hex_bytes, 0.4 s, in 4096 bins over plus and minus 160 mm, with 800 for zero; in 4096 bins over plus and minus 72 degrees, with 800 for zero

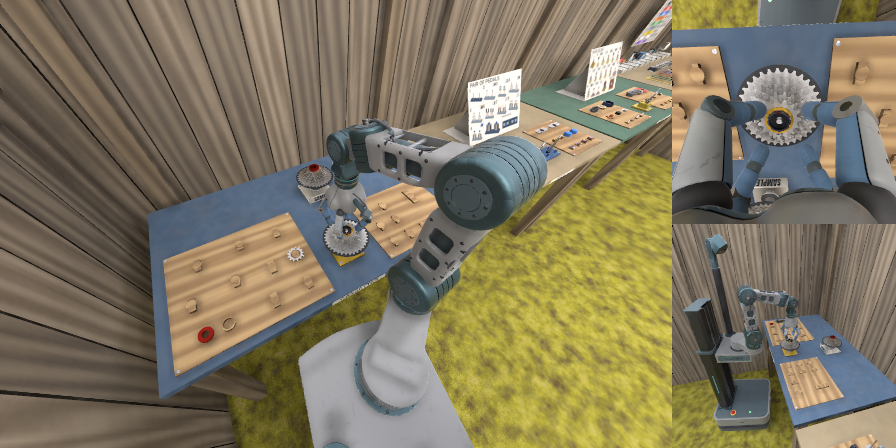R 25 533 454, 0 100 0, -95 0 30, 65, tips 0 -42 158, 42 0 158, 0 42 158, -42 0 158. Base. Camera 673, 0 76 65, 100 0 0

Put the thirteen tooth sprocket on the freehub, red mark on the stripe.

9CBB7D8807FF7FA92F962800800800800800800800800800800800800800800800
